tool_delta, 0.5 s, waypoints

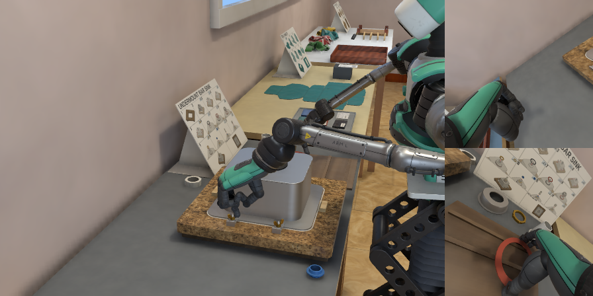R 272 725 1814, 0 100 2, -90 -1 44, 96, tips 15 -15 122, 21 105 125, 4 107 125, -12 101 122, -28 100 105. L 32 509 950, -1 100 0, 98 1 -21, 0, tips 22 -44 81, 17 -48 125, 6 -43 75, -10 -40 66, -22 -38 60. Base. Camera 1513, 0 36 93, 100 0 0

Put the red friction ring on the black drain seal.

R500500473500500500496t501502501i500497501m500501500r500500500l500501500 L500500500t500500500i500500500m500500500r500500500l499500501 B500500500
